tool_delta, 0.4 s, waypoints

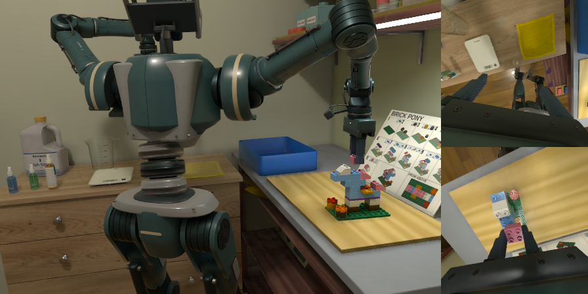R 395 285 1018, 0 100 -1, -5 1 100, 30. L -282 63 1444, 0 100 0, 95 0 -32, 110. Base. Camera 465, -1 23 97, 100 4 0

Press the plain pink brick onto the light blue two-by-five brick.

R515485514500501493470 L500500500 B500500500
